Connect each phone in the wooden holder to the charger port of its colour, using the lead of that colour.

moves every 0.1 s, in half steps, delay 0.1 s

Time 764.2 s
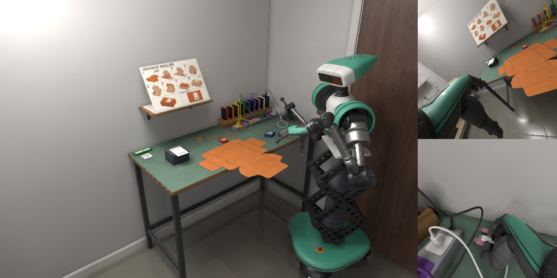C524 R647723835465581547580500560001t518535606i519559607m507544564r490542557l478542552e679712724 L589657572477596515582527449096t515512623i521394624m504394625r487393622l472396602e664686540

R500484500
hold
hold
hold
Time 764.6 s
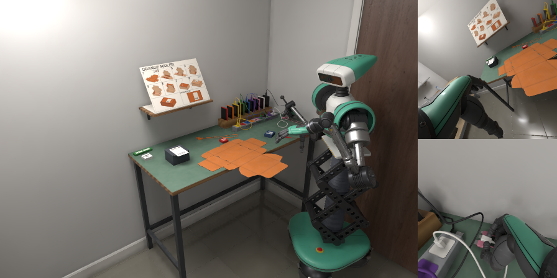C524 R647720835465581547580500560001t518535606i519559607m507544563r490542556l478542551e679712725 L589657572477596515582527449096t515512623i521394624m504394625r487393622l472396602e664686540

R501488498t501505498i501495498
R502472497r500501500e504498508
R502456497m500501499e502496514
R502444494t500505498e497496518
R500424490e488492526
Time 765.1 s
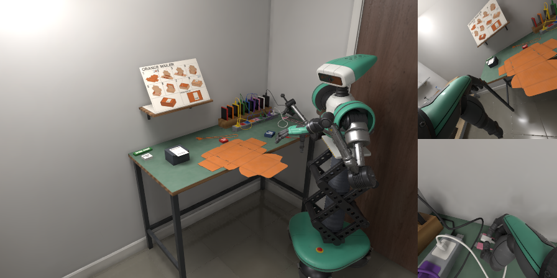C524 R648714834465581547580500560002t518535606i519559607m507545563r490543556l478542551e679711727 L589657572477596515582527449096t515512623i521394624m504394625r487393622l472396602e664686540

R497404488e482488537
R492386484e476482549
R490382483498498499500t501506497i501493496r499500499e474476558
R485392486500492493500t501507497i501492496e479470562
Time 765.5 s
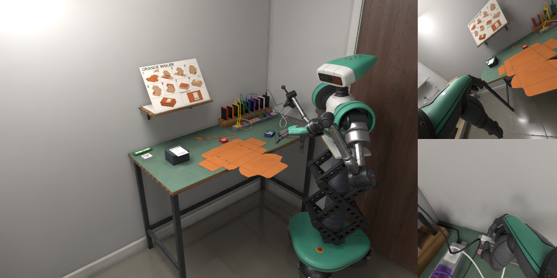C524 R647693831465581547580499560002t518535606i519559608m507545563r490543556l478542551e675708737 L589657572477596515582527449096t515512623i521394624m504394625r487393622l472396602e664686540

R482412491499486484500t501509496i501491495l500500499e489468562
R473442500499476472500t501507497i501493496e504470555
R465466506499466462500t501506498e515472546
R463478510500462457500t501505498i501495497e522472541
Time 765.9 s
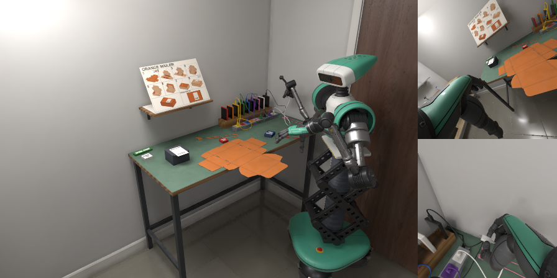C524 R642677829472586542570488570001t518535606i518558607m507545563r489543556l478542551e675701748 L589657572477596515582527449096t515512623i521394624m504394625r487393622l472396602e664686540

R463482510498460456500
R460484510499460454500i501494497
R463486510499462454500
R466486509499464452500t500505498i501495497
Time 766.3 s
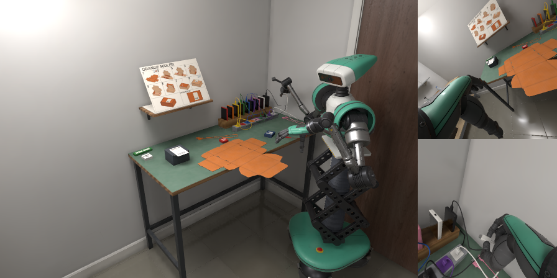C524 R635673831491593536540470586002t518535606i518558607m507545563r489543556l478542551e678695757 L589657572477596515582527449096t515512623i521394624m504394625r487393622l472396602e664686540

R468486509499466452500
R468488509500468450500i501494497
R471488508498468449500e514456538
R471488508498468449500i501495497
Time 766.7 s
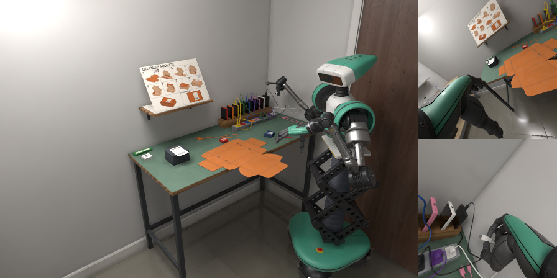C524 R629671833517592536506463593002t518535606i518558607m507545563r489543556l478542551e680686765 L589657572477596515582527449096t515512623i521394624m504394625r487393622l472396602e664686540

R472490507498470449500i501494497
R474490508500472447500i501495497
R478490509500474447500
R480490510498478446500
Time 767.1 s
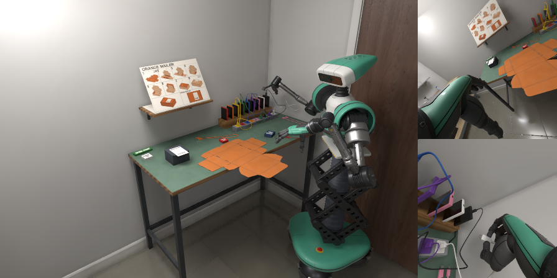C524 R624668835543580542472468591002t518535606i518559607m507545563r489543556l478542551e681677771 L589657572477596515582527449096t515512623i521394624m504394625r487393622l472396602e664686540

R482488511499480444500
R483488512498480443500e496442525
R482492514498480446500e496444522
R477496528498482453500i501494497e490442520
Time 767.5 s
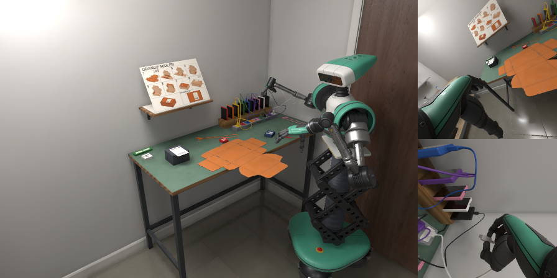C524 R622665838566557549449486585002t518535606i518559607m507545563r489543556l478542551e680665777 L589657572477596515582527449096t515512623i521394624m504394625r487393622l472396602e664686540

R470502543498486463500i501495497
R469504552500492480500i501494497
R471508556t501507497i502493496
R472510557500498500500t501508497i502492496e458502496
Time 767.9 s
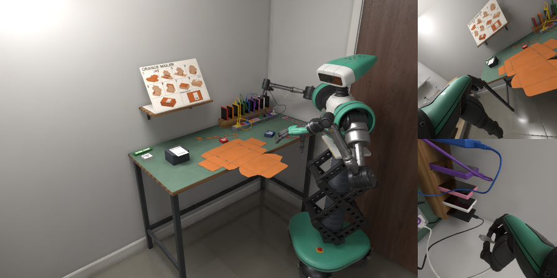C524 R616666847573541554441500581002t518535606i518558607m507545563r489543556l478542551e675653779 L589657572477596515582527449096t515512623i521394624m504394625r487393622l472396602e664686540

R471512558t501509496i502491495e442542484
R459524567t501510495i501489493
R456532572t501511495i501488493
R458540556
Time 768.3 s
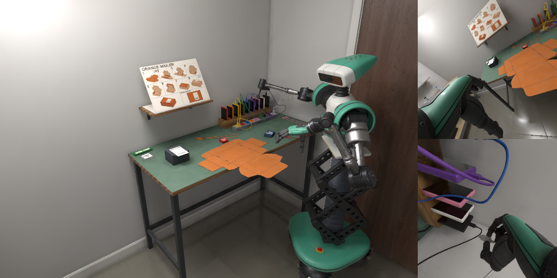C524 R610669861574542553441501581001t518536606i518558607m507545563r489543556l478542551e660660775 L590657572477596515582527449096t515512623i521394624m504394625r487393622l472396602e664686540

R469542534
R478534519
R487522510
R492510504t501510496i502491495
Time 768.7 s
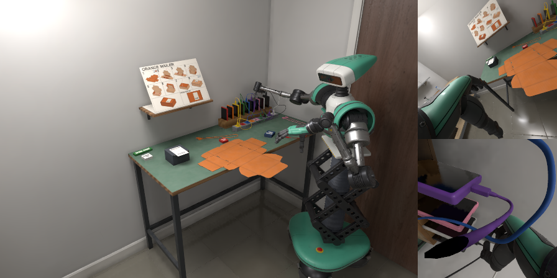C524 R605677868573541554441500581001t518536606i518558607m507545563r489543556l478542551e651661771 L589657572477596515582527449096t515512623i521394624m504394625r487393622l472396602e664686540

R497504500t500506498i501494497
Rt501505498i501495497
hold
hold
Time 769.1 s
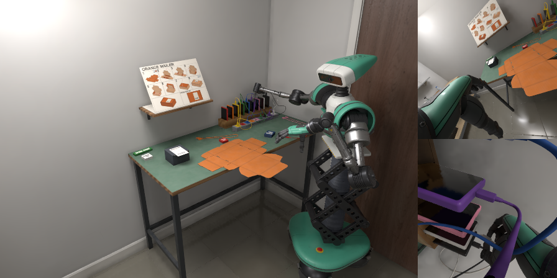C524 R605678868573541554440500580001t518535606i518558607m507545563r489543556l478542551e651661771 L589657572477596515582527449096t515512623i521394624m504394625r487393622l472396602e664686540

Rt500505498
hold
hold
hold
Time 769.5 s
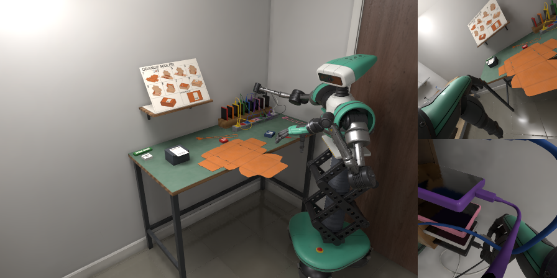C524 R604678868573542554440500580002t518535606i518558607m507545563r489543556l478542551e651661771 L589657572477596515582527449096t515512623i521394624m504394625r487393622l472396602e664686540

hold
hold
hold
hold
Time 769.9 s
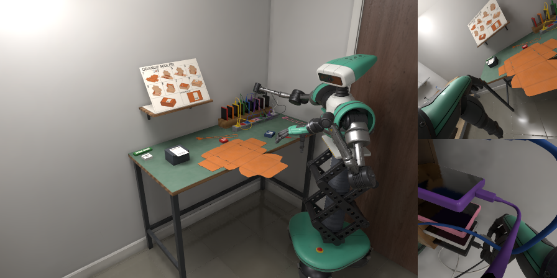C524 R604678868573542554440500580002t518535606i518558607m507545563r489543556l478542551e651661771 L589657572477596515582527449096t515512623i521394624m504394625r487393622l472396602e664686540

R498500499500496500500
R498502499500492500500
R500504500500490500500
R500504500500492500500i501495498
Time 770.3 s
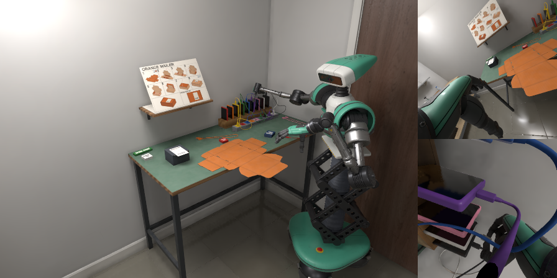C524 R604678868571542557437500578002t518535606i518558607m507545563r489543556l478542551e654662772 L589657572477596515582527449096t515512623i521394624m504394625r487393622l472396602e664686540

hold
R498500499500498500500
hold
R500500500
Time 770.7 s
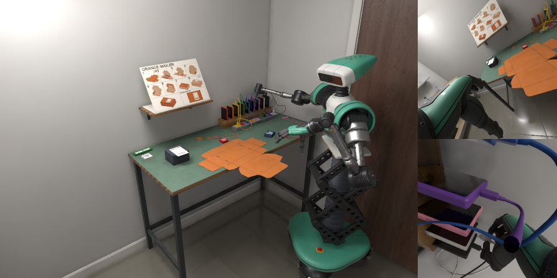C524 R604679868569541559435500576002t518535606i519558607m507545563r489543556l478542551e655662773 L589657572477596515582527449096t515512623i521394624m504394625r487393622l472396602e664686540

hold
hold
R500502497
R498504496
R501504496
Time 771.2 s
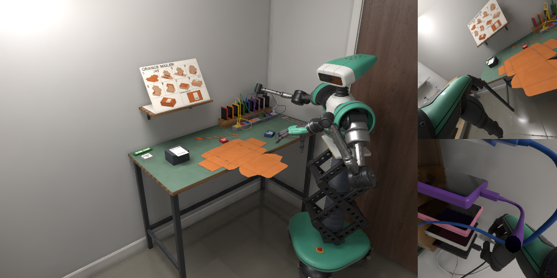C524 R604679868569542559435500576002t518535606i519558607m507545563r489543556l478542551e655662773 L589657572477596515582527449096t515512623i521394624m504394625r487393622l472396602e664686540

R502504497
hold
R500502500
R500500500
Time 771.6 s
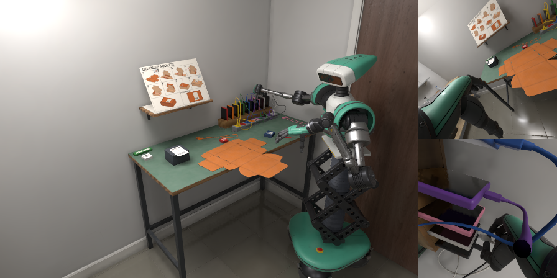C524 R604680868569542559435500576002t518535606i519558607m507545563r489543556l478542551e656663773 L589657572477596515582527449096t515512623i521394624m504394625r487393622l472396602e664686540

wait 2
R501502498497500500500
R501504498496500499500t501504498i501496498
R503504500496500499500
R501506498496500499500
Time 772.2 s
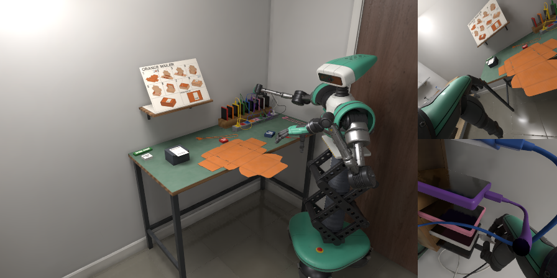C524 R604681867569543559435501576002t518535606i519558607m507545563r489543556l478542551e656663773 L589657572477596515582527449096t515512623i521394624m504394625r487393622l472396602e664686540

R501506498i500496498m500500501l501500501
R500504500
R500504500
R500506500
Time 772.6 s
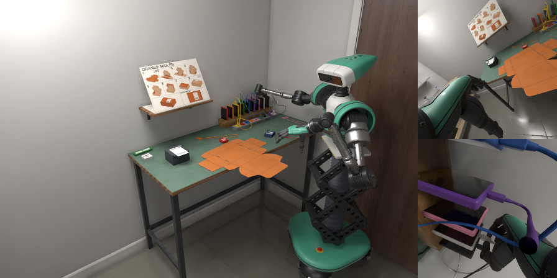C524 R604682867569543558435503576002t519535606i518558607m507545563r489543556l478542551e656663773 L589657572477596515582527449096t515512623i521394624m504394625r487393622l472396602e664686540

hold
R502504501t500505498i501495498
R500502500t500506497i501494497
R498502499t501507497i501493497m500500499
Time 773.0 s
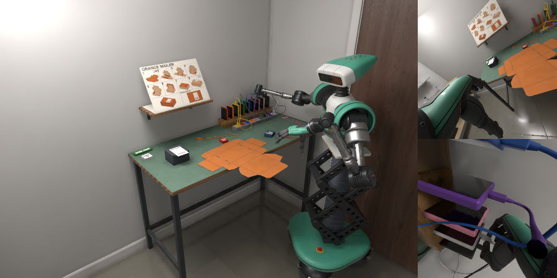C524 R604682867569543558435503576002t518535606i518559607m507545563r489543556l478542551e656663773 L589657572477596515582527449096t515512623i521394624m504394625r487393622l472396602e664686540

Rt501508496i501492496
R500502500t501509496
Ri502491496
Rt501506497i501494497l500500499
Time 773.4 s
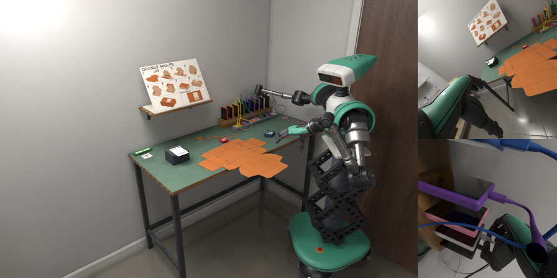C524 R604683867569543558435503576001t518536606i518558607m507545563r489543556l478542551e655663773 L589657572477596515582527449096t515512623i521394624m504394625r487393622l472396602e664686540

Rt501503498i501496498
hold
Rm500500501l501500501
Rr500500501
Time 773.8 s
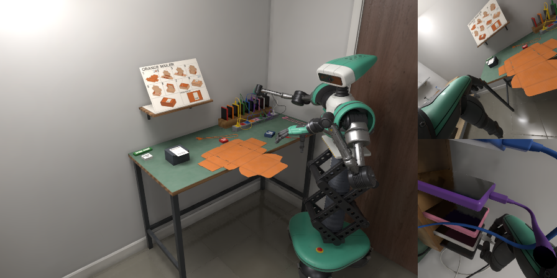C524 R604683867569543558435503576002t519535606i519558607m507545563r489543556l478542550e655663773 L589657572477596515582527449096t515512623i521394624m504394625r487393622l472396602e664686540

hold
R501494498502500501500t500505498
R501490498503500502500r500500499
R506492505505500504500m500500499l500500499
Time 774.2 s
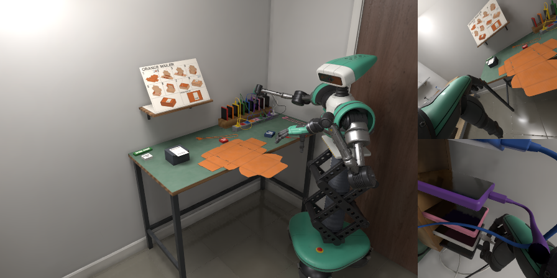C524 R604682867569543558435501576002t519535606i519558607m507545563r490543557l478542552e656663773 L589657572477596515582527449096t515512623i521394624m504394625r487393622l472396602e664686540

R512496511506500505500
R513498512506500505500
R510500510
R505502506
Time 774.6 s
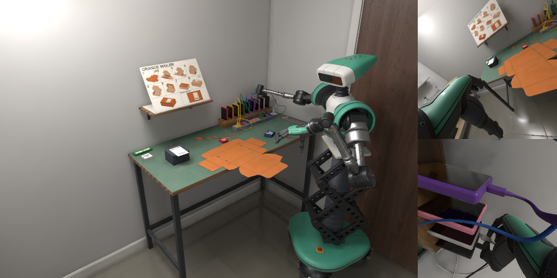C524 R606681869567543560435497576002t519535606i519558607m507545563r490543556l478542551e659663774 L589657572477596515582527449096t515512623i521394624m504394625r487393622l472396602e664686540

hold
hold
hold
R498500499
R497502498
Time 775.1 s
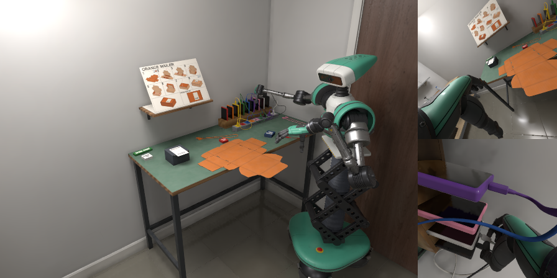C524 R606682870568543560435497576002t519535606i519558607m507545562r490543556l478542551e659663774 L589657572477596515582527449096t515512623i521394624m504394625r487393622l472396602e664686540

R497504498
hold
R498502499t500504499m500500501
R497504498
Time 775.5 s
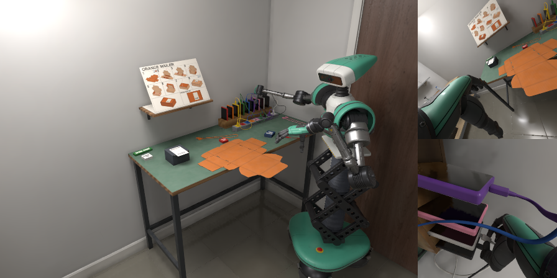C524 R606682869568543560435497576002t518535606i519559607m507545563r490543556l478542551e658663774 L589657572477596515582527449096t515512623i521394624m504394625r487393622l472396602e664686540

R497502498
R497502498l500500501
R497502498t501505498i501494497
Rt501506497
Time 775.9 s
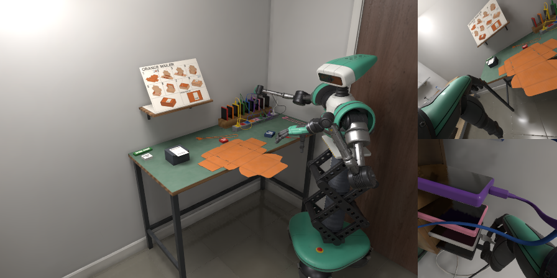C524 R605682869567543560435497576002t518535606i519559607m507545563r490543556l478542551e658663773 L589657572477596515582527449096t515512623i521394624m504394625r487393622l472396602e664686540

Rt501507497i501493496m500500499l501500500
Rt502508497i502492496
Rt502509496i502491495
hold
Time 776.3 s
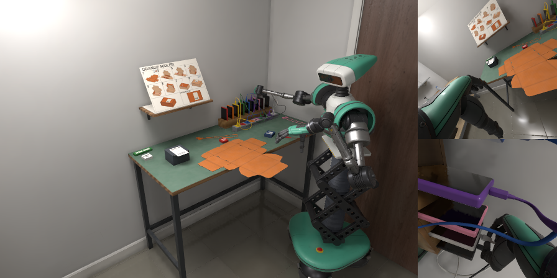C524 R605682869567543560435497576001t518536606i519559607m507545563r490543556l478542551e658663773 L589657572477596515582527449096t515512623i521394624m504394625r487393622l472396602e664686540

hold
R498502499
R497502498
R495502496
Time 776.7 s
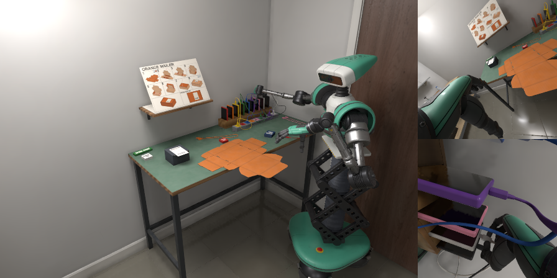C524 R605682869568543560435497576001t518536606i519559607m507545562r490543556l478542551e658663773 L590657572477596515582527449096t515512623i521394624m504394625r487393622l472396602e664686540

R495502496
R494502498
R494502498
hold
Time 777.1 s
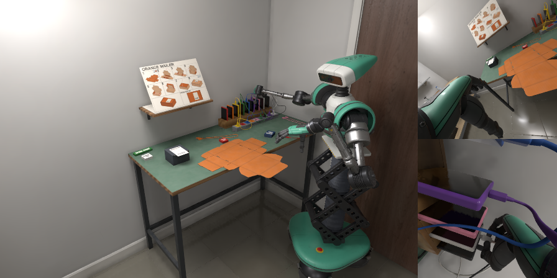C524 R604682868568543560435497576001t518536606i519558607m507545562r490543556l478542551e657664773 L590657572477596515582527449096t515512623i521394624m504394625r487393622l472396602e664686540

hold
hold
R498504499t502510495i501489494
R498506499t503516491i503484490m500500501r500500501
R498508499t504518489i504483489
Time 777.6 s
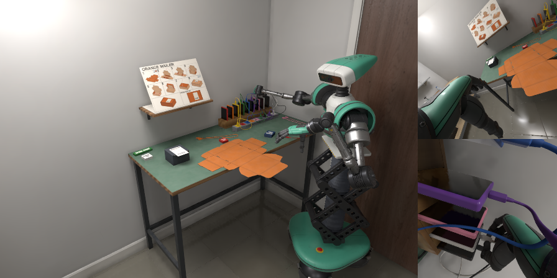C524 R604682868568543560435497576001t517536606i518558607m507545562r490543556l478542551e657664773 L590657572477596515582527449096t515512623i521394624m504394625r487393622l472396602e664686540

R497510500r500501500
R497512500t504518489i504483489
R497512500m500500499
hold
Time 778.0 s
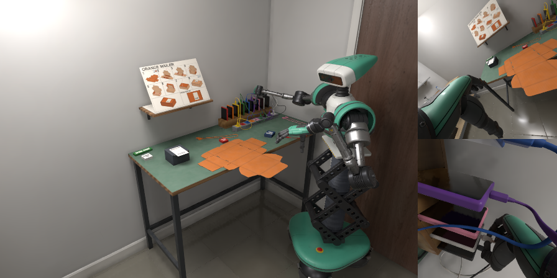C524 R604683868568543560435496576000t517536605i518558607m507545563r490543556l478542551e657664773 L590657571477596515582528449096t515512623i521394624m504394625r487393622l472396602e664686540

hold
hold
R498514499t505523484i505478484
R497516500t505525483i505477483
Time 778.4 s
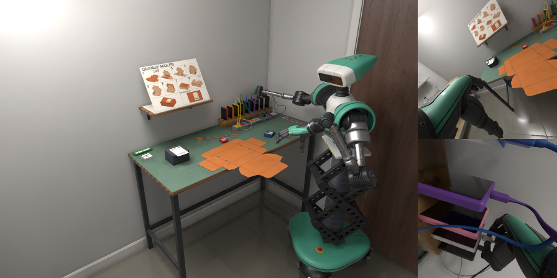C524 R604683868567543560435496576000t517537605i518558607m507545562r490543556l478542551e657664773 L590657571477596515582528449096t515512623i521394624m504394625r487393622l472396602e664686540

R497518500i506477483
R497520500
R499522502
R499524502
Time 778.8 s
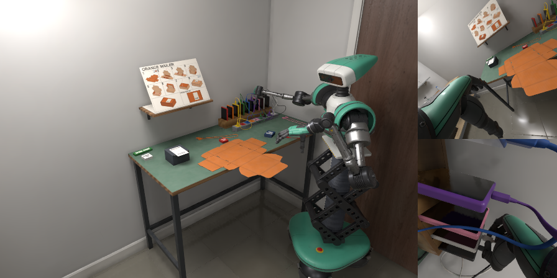C524 R604683868567543560435496576000t516537605i518558607m507545562r490543556l478542551e657664773 L590657571477596515582528449096t515512623i521394624m504394625r487393622l472396602e664686540

hold
hold
R497522500
hold
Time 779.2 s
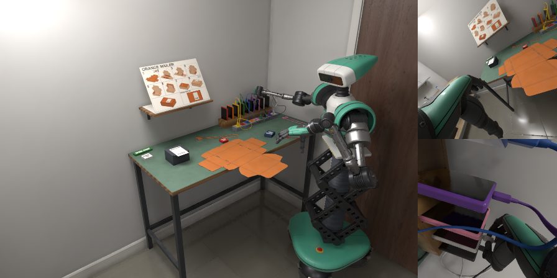C524 R604684868567543560435496576000t514538605i518559607m507545562r490543556l478542551e657664773 L590657571477596515582528449096t515512623i521394624m504394625r487393622l472396602e664686540

hold
R500524500
hold
R500526500
R498526499
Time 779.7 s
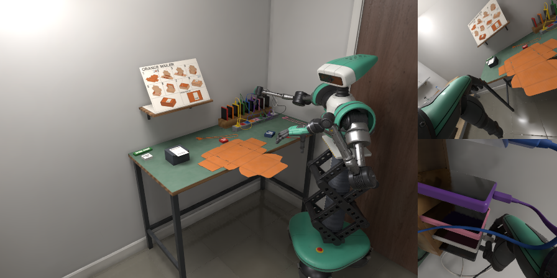C524 R605684868567543560435495576000t514538605i518559607m507545562r490543556l478542551e657664773 L590657571477596515582528449096t515512623i521394624m504394625r487393622l472396602e664686540

R500526497
hold
R500524500
Rt507522485
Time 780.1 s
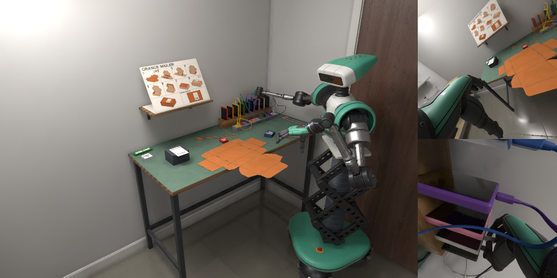C524 R604686868567543560435496576000t514539604i518559607m507545562r490543556l478542551e657665773 L590657571477596515582527449096t515512623i521394624m504394625r487393622l472396602e664686540

hold
hold
hold
hold
R500508500t507521487i505477485
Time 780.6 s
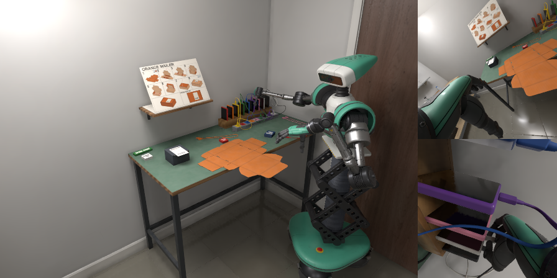C524 R605686868567543560435496576000t514539604i518559607m507545562r490543556l478542551e657665773 L590657571477596515582527449096t515512623i521394624m504394625r487393622l472396602e664686540

R501504498t506517490i504481488r500500499
R501502498t506513493i503484491
R501500498t506511495i503485492
R501500498t505510496i502487493
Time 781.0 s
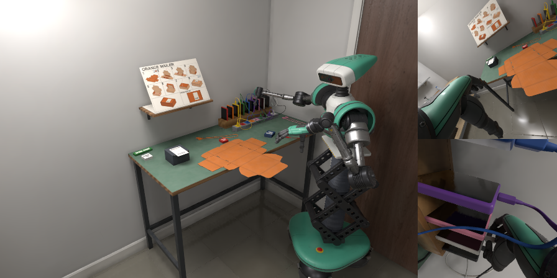C524 R604685868567543560435496576000t515538605i519559607m507545562r490543556l478542551e658665773 L589657572477596515582527449096t515512623i521394624m504394625r487393622l472396602e664686540

Rt504509495i502488493
Rt503509496i502489494
hold
R500500500t503508496
